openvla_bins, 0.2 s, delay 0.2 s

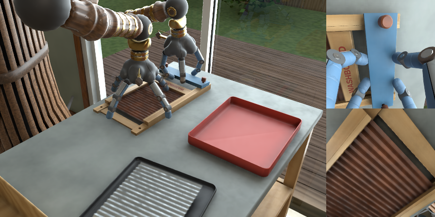R -85 -14 1180, -3 86 50, -74 -36 56, 195, tips 0 -137 159, 138 0 162, 0 138 162, -143 0 159. L 78 -140 1321, 11 76 64, -4 -64 76, 64, tips 0 44 178, 42 -3 177, 3 -40 177, -45 5 177. Base. Camera 638, 0 -84 -54

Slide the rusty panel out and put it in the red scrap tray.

123 131 124 128 128 128 255 128 128 128 128 128 128 128 128 128 131 129 130 128 128 128 128 128 128 64 128 128 128 128 128 128 128 128 128 128 128 128 128 128 128
